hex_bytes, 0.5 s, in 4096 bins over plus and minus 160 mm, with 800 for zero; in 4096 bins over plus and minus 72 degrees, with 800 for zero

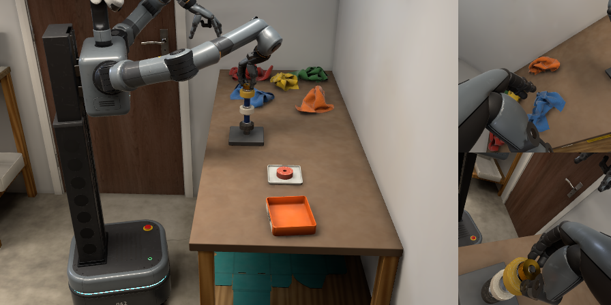R 71 698 1813, 1 100 1, -59 0 81, 31, tips 17 22 123, 26 70 125, 6 69 124, -13 42 57. L -102 583 2081, 0 100 0, -98 0 -18, 96, tips 17 13 122, 29 -106 123, 6 -107 125, -13 -40 67. Camera 934, 0 48 88, 100 0 0

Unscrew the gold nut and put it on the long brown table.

8207FD80F8057FEE019177FE7C47FF80D8447FE8008377FA8037FB87480D7FF800800800802000800800800800800800800800800800800800
